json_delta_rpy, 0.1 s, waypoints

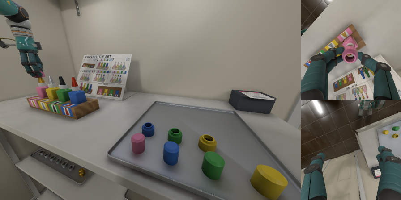R 398 -317 367, 1 0 -100, 0 100 0, 126, tips 0 -75 146, 12 74 147, -12 74 147. L 229 789 165, 2 0 -100, 37 93 0, 30, tips 0 23 145, 12 -24 146, -12 -23 147. Base. Head 39 20. Camera 180 58 206, 73 59 -34, 63 -78 0

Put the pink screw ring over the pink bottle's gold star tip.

{"right": {"position": {"x": -0.5, "y": 0.9, "z": 0.1}, "rotation": {"roll": 0.2, "pitch": 0.2, "yaw": -0.1}, "index": {"index_x": 0.0, "index_y": -0.1, "index_z": 0.0}, "middle": {"middle_x": 0.0, "middle_y": -0.1, "middle_z": 0.0}}, "left": {"position": {"x": -0.1, "y": 0.1, "z": -10.7}, "rotation": {"roll": -0.1, "pitch": 0.3, "yaw": -0.8}, "grip": 0.12, "thumb": {"thumb_x": 0.0, "thumb_y": -16.2, "thumb_z": -5.9}, "index": {"index_x": 0.0, "index_y": 12.3, "index_z": -3.4}, "middle": {"middle_x": 0.0, "middle_y": 13.1, "middle_z": -4.2}}, "base": {"forward": -0.1, "left": 0.1, "turn_left": 0.0}}
